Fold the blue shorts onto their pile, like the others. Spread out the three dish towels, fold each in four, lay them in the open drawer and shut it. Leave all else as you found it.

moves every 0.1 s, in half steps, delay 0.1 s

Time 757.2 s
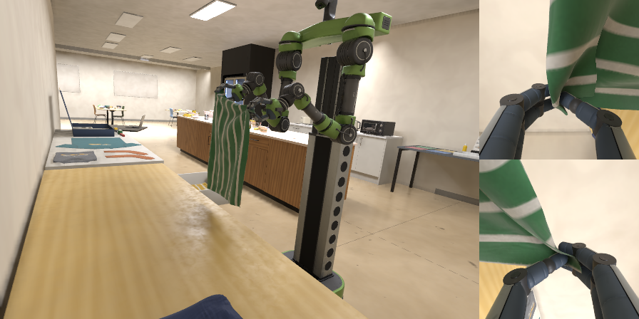C512 R472486592415509449493400496000t500502639i512508646m488506646e564524662 L513503524415509449507600505000t500507642i512493644m488491645e630524574

hold
hold
hold
hold
hold
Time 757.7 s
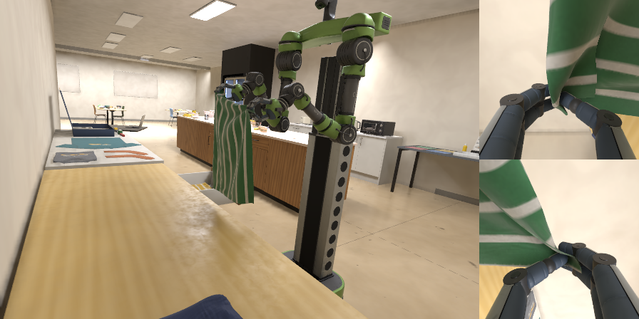C512 R472486592415509449493400496000t500502639i512508646m488506646e564524662 L512503524415509449507600505000t500507642i512493644m488491645e630524574

hold
hold
hold
hold
hold
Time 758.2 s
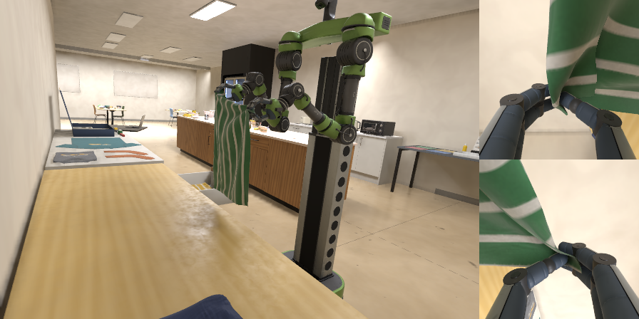C512 R472486592415509449493400496000t500502639i512508646m488506646e564524662 L512503524415509449507600505000t500507642i512493644m488491645e630524574

hold
hold
hold
hold
hold
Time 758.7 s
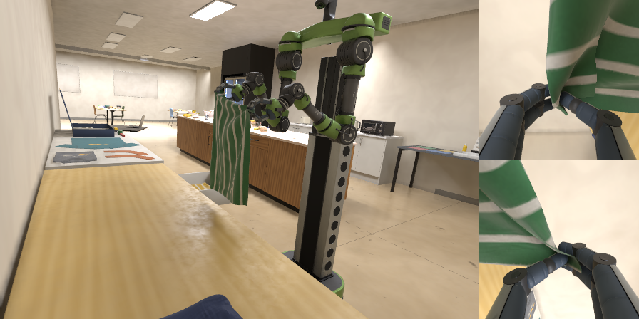C512 R472486592415509449493400496000t500502639i512508646m488506646e564524662 L512503524415509449507600505000t500507642i512493644m488491645e630524574

hold
hold
hold
R506506503 L507508504
R511514502 L514518505501500499500
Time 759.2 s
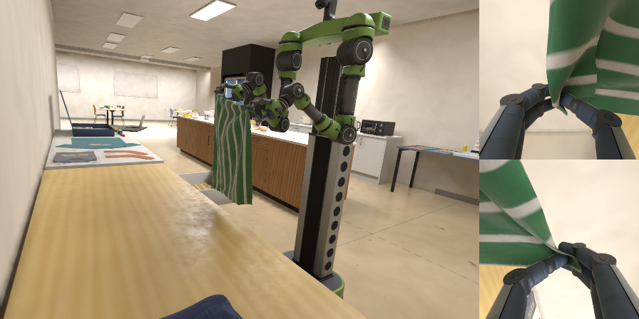C512 R472486592415509449493400496000t500502639i512508646m488506646e564524662 L512503524415509449507600505000t500507642i512493644m488491645e630524574

R521526503501498499500 L524534509501498496500
R527536503 L530546511503498494500
R531542504 L535554513503496494500
R531546504501498499500 L535560513503496494500
R526550505503498497500 L530562511504498493500
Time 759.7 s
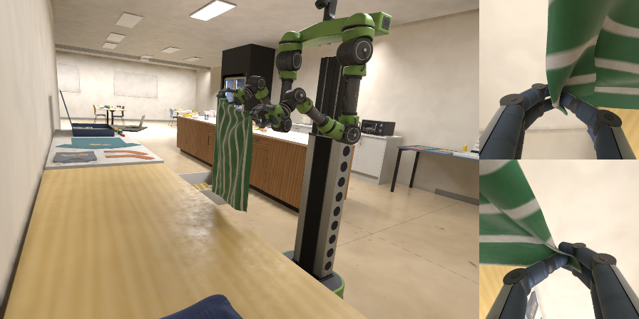C512 R477493592415510448492400495000t500502639i512508646m488506646e570524668 L518512526416512447510599506000t500507642i512493644m488491645e638524576

R519554503503498494500 L522566509507500490500
R511558502505498491500 L514568505509500487500
R509558502505498491500 L509568502511500485500
R506560503507500490500t500513493 L507568501509500484500
R506560503507500490500 L507568501509500484500
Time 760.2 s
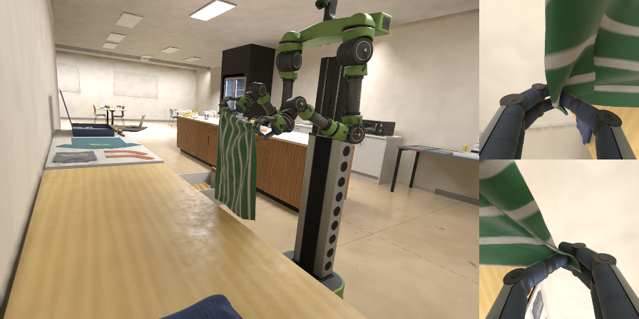C512 R479503592416515447488401492000t500503638i512508646m488506646e574524672 L520524527417520448517598511000t500507642i512493644m488491645e641523578

R506560503507500490500 L506568503509500484500
R506560503507500490500 L506566503511500485500
R506552503505500491500 L504558501508500488500
R506540503504500493500 L504546501507500490500
R504524501 L503528500
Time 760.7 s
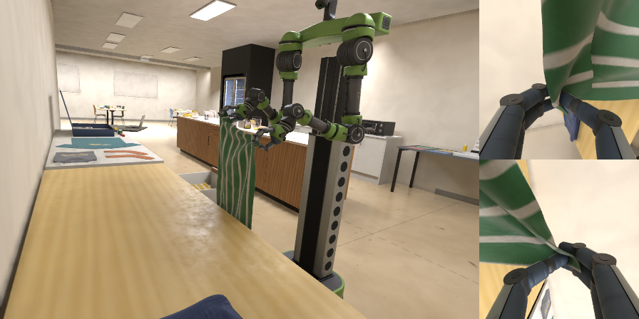C512 R480515592417522448481403488000t500503639i512508646m488506646e577524674 L521537527420532449527595517000t500507642i512493644m488491645e641523578

hold
hold
L503500503
hold
hold
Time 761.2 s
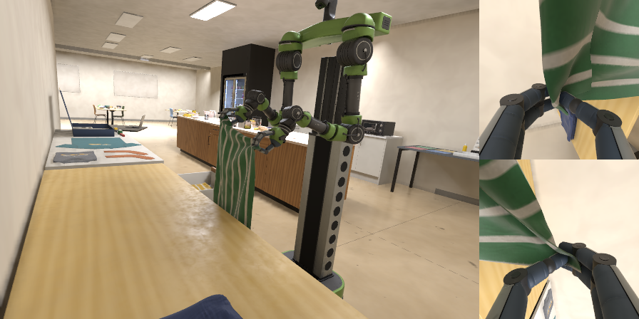C512 R480518592418524448480403487000t500503639i512508646m488506646e577524675 L521540527420534450529594518000t500507642i512493644m488491645e641523578

hold
hold
R501498499
R503498497 L501498499
hold
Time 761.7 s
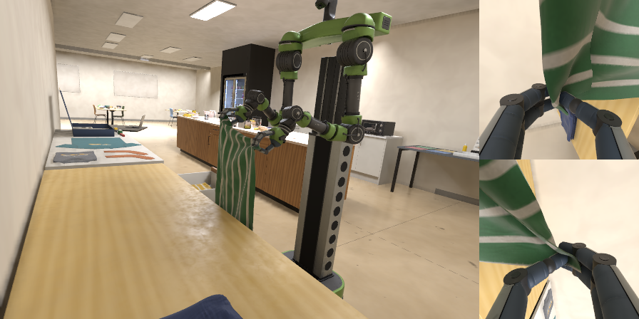C512 R480518592418524448480403487000t500503639i512508646m488506646e577524674 L521540527420534450529594518000t500507642i512493644m488491645e641523578

hold
hold
hold
L501500501
R501504501 L501504501
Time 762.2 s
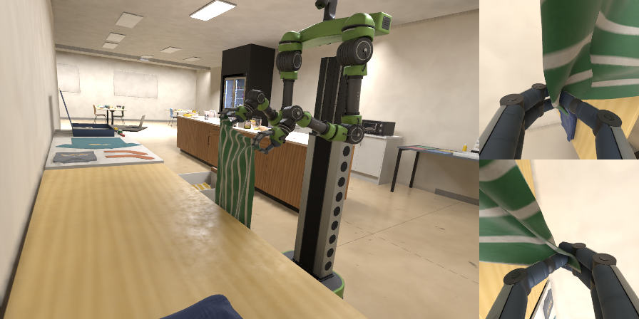C512 R480518592418524448480403487000t500503639i512508646m488506646e577524674 L521540526420534450529594518000t500507642i512493644m488491645e640523578

R501514501e499516499 L501514501e500516500
R501530501e499532499 L501530501e500532500
R501546501e499548499 L501546501e500548500
R501558501e501554501 L501560501e500554500
R501566501e503556503 L501566501e501556501
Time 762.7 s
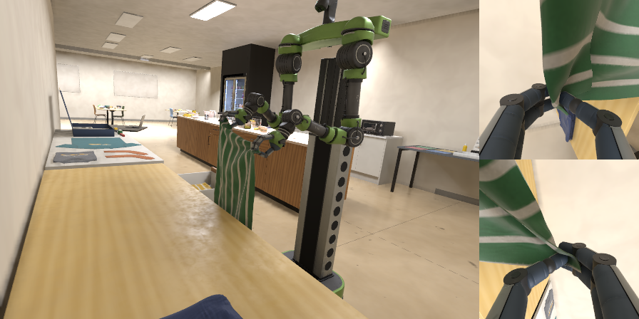C512 R480524592418524448480403487000t500503639i512508646m488506646e577529674 L521547526420534450529594518000t500507642i512493644m488491645e640529578

R503564503e503556503 L503564500e501556501
R503560503e501556501 L504558501e501556501
R503556503e500556500 L504556501e500556500
R503556500e500556500 L501556501e500556500
R503554500e499556499 L501554501e499556499
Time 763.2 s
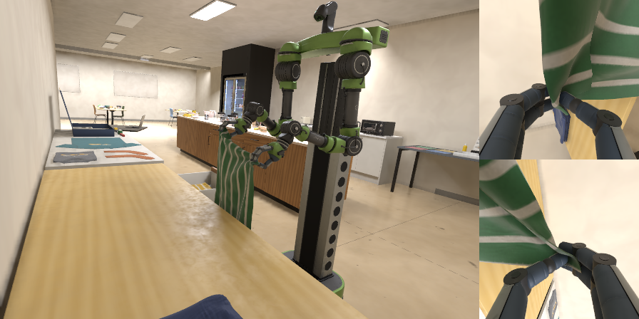C512 R480535592418524448480403487000t500503639i512508646m488506646e578538675 L521558526420534450529594518000t500507642i512493644m488491645e641538578

R501554501e499556499 L501552501e499556499
R501552501e499556499 L501552501e499556499
R501552501e499556499 L501552501e500556500
R503552503e499556499 L501552501e500556500
R503554503e500556500 L501554501e500556500
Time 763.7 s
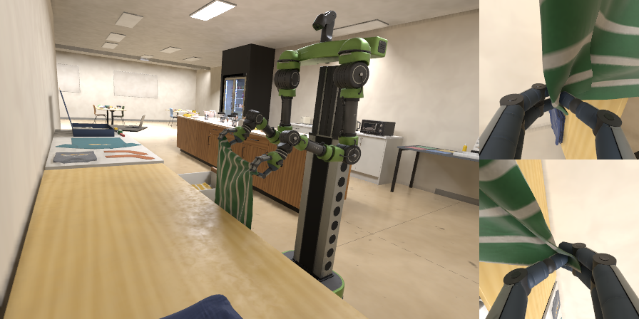C512 R480547592418524448480403487000t500503639i512508646m488506646e577551675 L521570526420534450529594518000t500507642i512493644m488491645e641551578

R501554501e500556500 L501554501e500556500
R501552501e499556499 L501552501e500556500
R501544501e496556496 L501544501e497556500
R501530501e494546495 L501530501e497546500
hold
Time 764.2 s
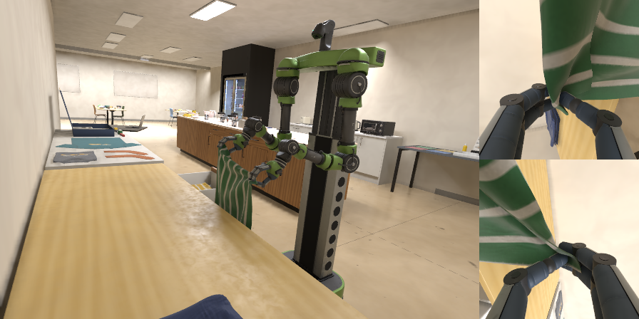C512 R480557592418524448480403487000t500503639i512508646m488506646e577562674 L521579526420534450529594518000t500507642i512493644m488491645e640562578

hold
hold
hold
hold
B506500500
B518500500
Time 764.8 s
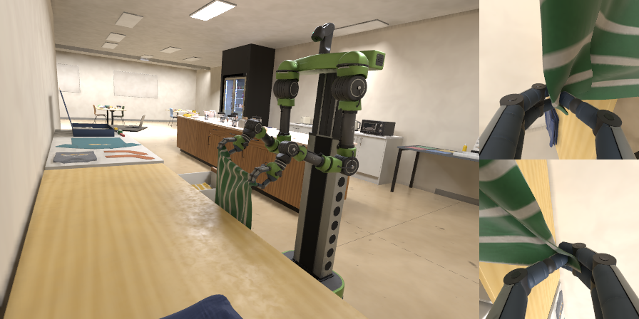C512 R480557592418524448480403487000t500503639i512508646m488506646e576564674 L521580526420534450529594518000t500507642i512493644m488491645e640563577

B532500500
B544499501
B552499501
B556499501
B555500500
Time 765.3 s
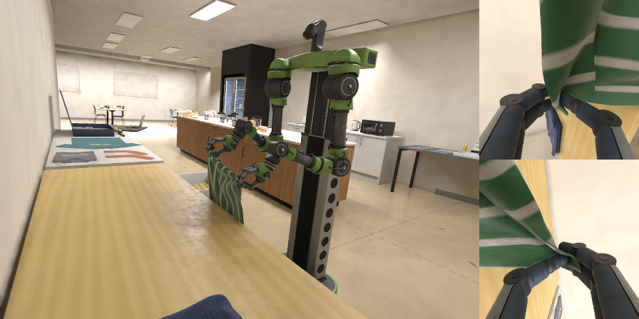C512 R463557581418524448480403487000t500503639i512508646m488506646e562564665 L504580516420534450529594518000t500507642i512493644m488491645e626563569

R506498503 L506498503 B551500500
B542500500
B530499501
B517499501
hold
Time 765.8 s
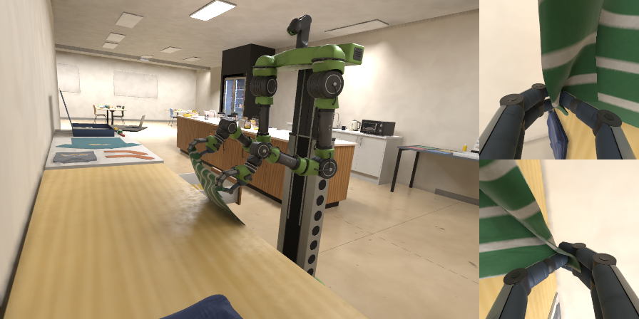C512 R444558569418524448479403487000t500503639i512508646m488506646e542564653 L485581504421534450529594518000t500507642i512493644m488491645e606563556

hold
hold
hold
hold
hold
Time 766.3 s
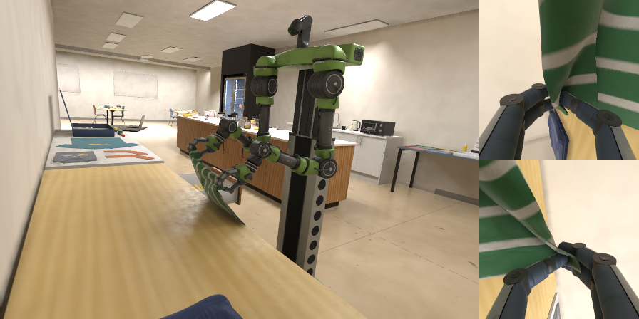C512 R444557569418524448480403487000t500503639i512508646m488506646e541564652 L486580504421534450529594518000t500507642i512493644m488491645e605563556

hold
hold
hold
hold
hold
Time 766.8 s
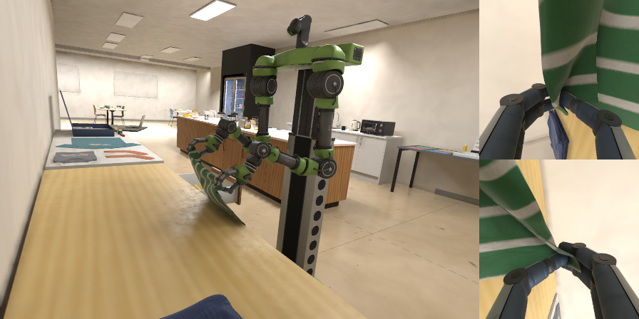C512 R444557569418524448480403487000t500503639i512508646m488506646e541564652 L486580504421534450529594518000t500507642i512493644m488491645e605563556

hold
hold
hold
hold
hold
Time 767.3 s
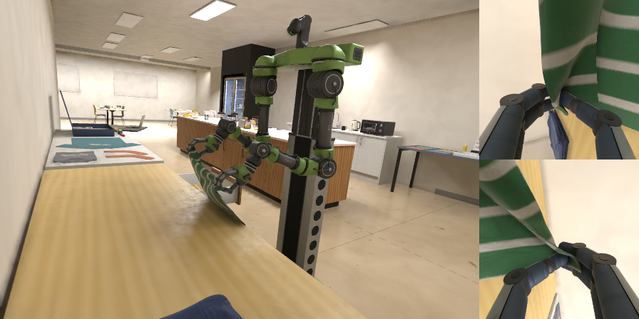C512 R444558569418524448480403487000t500503639i512508646m488506646e541564652 L485580504421534450529594518000t500507642i512493644m488491645e604563556

hold
hold
hold
hold
hold
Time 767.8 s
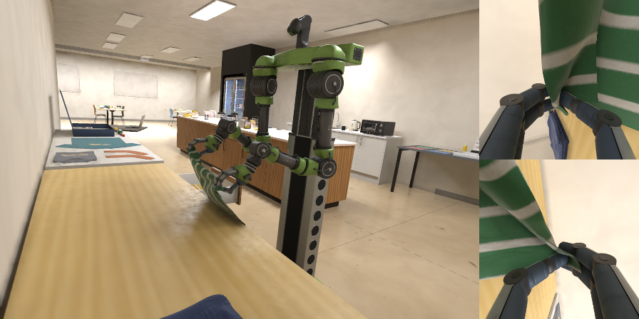C512 R444558569418524448480403487000t500503639i512508646m488506646e541564652 L485580504421534450529594518000t500507642i512493644m488491645e604563556

hold
hold
hold
hold
hold
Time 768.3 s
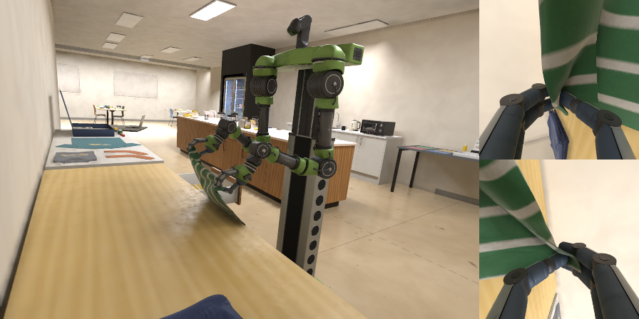C512 R444558569418524448480403487000t500503639i512508646m488506646e541564652 L485580504421534450529594518000t500507642i512493644m488491645e604563556

hold
hold
hold
hold
hold
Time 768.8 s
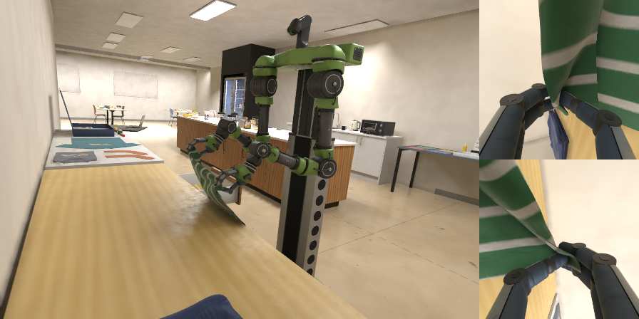C512 R444558569418524448480403487000t500503639i512508646m488506646e541564652 L485580504421534450529594518000t500507642i512493644m488491645e604563556

hold
hold
R493504496501500499500 L499502499501500499500
R481512488503500497500 L491504495503500497500
R464524478504500493500 L484510488504500493500
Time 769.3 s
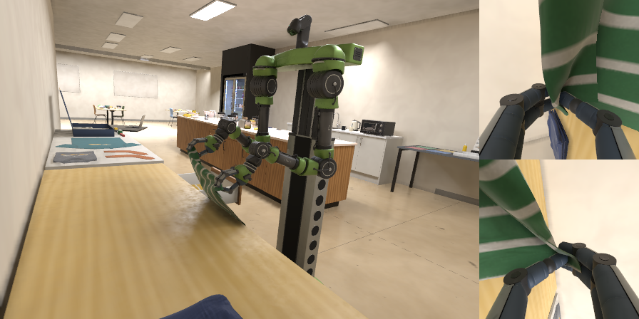C512 R444558569418524448479403487000t500503639i512508646m488506646e540564652 L485580504421534450529594518000t500507642i512493644m488491645e604563556

R450532468507500490500 L477516484505500491500
R442538463508500488500 L474518481507500490500
R439540460509500487500 L471520481507500490500
R439540460509500487500 L472518480507500490500
R439538460509500487500 L471518481507500490500
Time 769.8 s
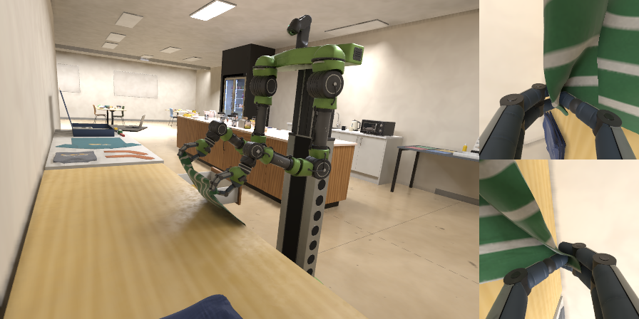C512 R432566562420533450472406482000t500503638i512508646m488506646e530564641 L480584500423542451535591522000t500507642i512493644m488491645e595564553

R439540460507500487500 L471518481508500488500
R439540460507500487500 L469518480508500488500
R437540462507500487500 L471520479508500488500
R437540462509500487500 L471520479507500490500
R439540460509500487500 L468520479507500490500
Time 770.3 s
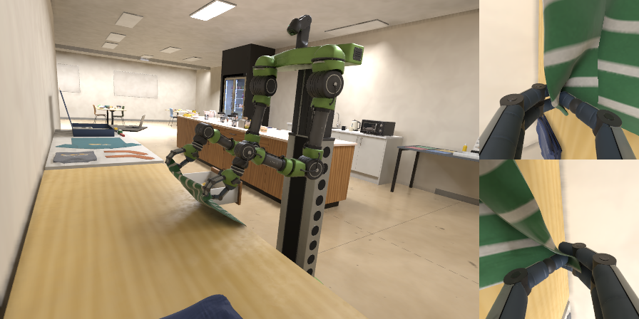C512 R421573554423542451465409478000t500503638i512508646m488506646e520562633 L474588497426549453541587526000t500507642i512493644m488491645e587564550

R439542460508500488500 L464522478508502488500
R440544462508500488500 L459524473509502487500
R442546463507500490500 L453524471509500487500
R442548463507500490500 L452526470509500487500
R443548464507500490500 L450526468507500487500
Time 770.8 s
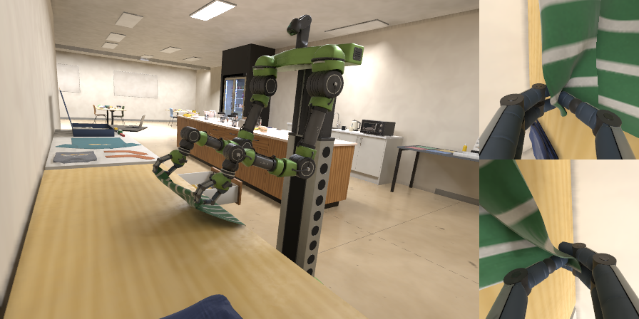C512 R407584546427551454457414473000t500503638i512508646m488506646e505557621 L465594491431558457549581531000t500506641i512493644m488492645e573562543

R442546463507500490500 L450528468507500487500
R443546464508500488500 L450528468508500486500
R443548464507500490500 L449530467511500485500
R443550464507500490500 L449530467512500484500
R443550464 L448532465512500481500
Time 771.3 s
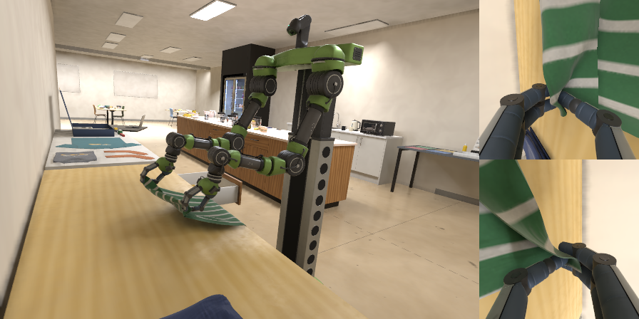C512 R397593539431558456452418469000t500503638i512508646m488506646e495550614 L456600485436566460556575535000t500506641i512493644m488492645e562558538

R446550464504500493500 L448532465512500481500
R455542472 L455528469511500483500
R465534479 L465522476509500487500
R481520488 L480512487
R491508495501500499500 L491504495504500496500
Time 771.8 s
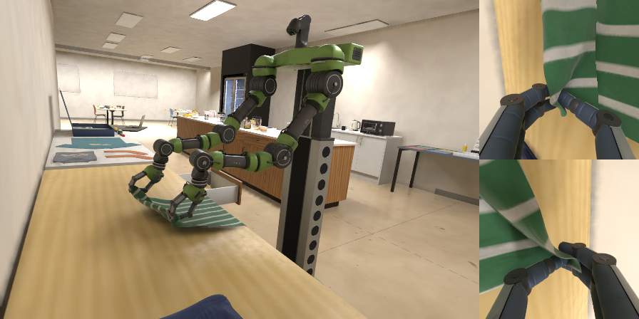C512 R387602533433561458448421467000t500503638i512508646m488506646e483538605 L447606479445576465564565540000t500506641i512493644m488492645e546548529

hold
hold
hold
hold
hold
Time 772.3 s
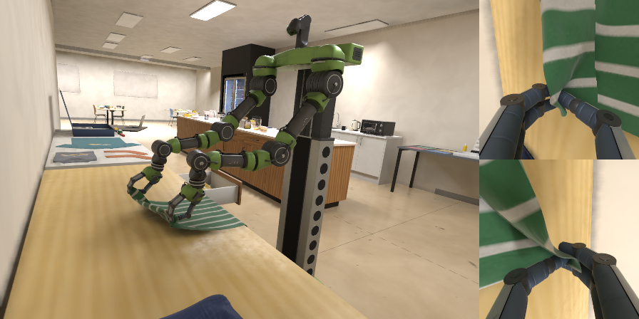C512 R386603533433562458448421467000t500503638i512508646m488506646e480535603 L446606479446577466565564541000t500506641i512493644m488492645e543546528

hold
hold
hold
hold
hold
